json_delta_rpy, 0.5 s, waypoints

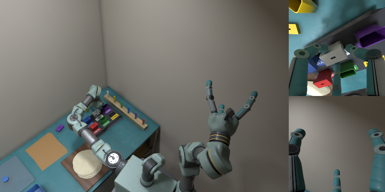R 230 -145 982, 96 21 18, 27 -86 -44, 142, tips 0 -82 147, 71 41 147, -71 41 147. L 380 649 108, -3 2 -100, 99 -17 -3, 47, tips 0 31 147, 27 -16 147, -28 -16 147. Base. Camera -350 -123 1533, 58 29 -76, 52 -85 7

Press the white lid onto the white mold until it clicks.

{"right": {"position": {"x": -0.4, "y": 0.3, "z": 0.1}, "index": {"index_x": -0.1, "index_y": 0.0, "index_z": 0.0}, "middle": {"middle_x": 0.1, "middle_y": 0.0, "middle_z": 0.0}}, "left": {"position": {"x": -6.8, "y": 0.2, "z": 18.6}, "rotation": {"roll": -1.1, "pitch": -1.2, "yaw": 0.1}, "grip": 0.21, "thumb": {"thumb_x": 0.0, "thumb_y": -11.2, "thumb_z": 0.1}, "index": {"index_x": -10.8, "index_y": 5.9, "index_z": 0.0}, "middle": {"middle_x": 10.0, "middle_y": 6.0, "middle_z": 0.0}}, "base": {"forward": -0.2, "left": 0.1, "turn_left": -0.1}}
